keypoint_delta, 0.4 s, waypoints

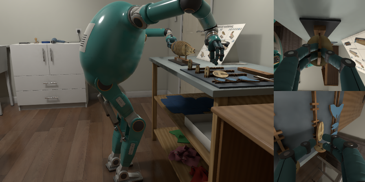R 393 137 1154, -3 68 -74, 13 -73 -67, 13, tips 0 -16 145, 12 14 147, -12 14 147. L 297 112 1897, 13 46 -88, 99 -1 15, 0, tips 0 9 145, 12 -8 146, -12 -8 146. Base. Camera 1017, 0 24 97, 100 1 0

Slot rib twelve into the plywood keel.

R508547460488499499480490494t500500500i500500500m500500500 L500500500t500481490i500517491m500517492 B500500500
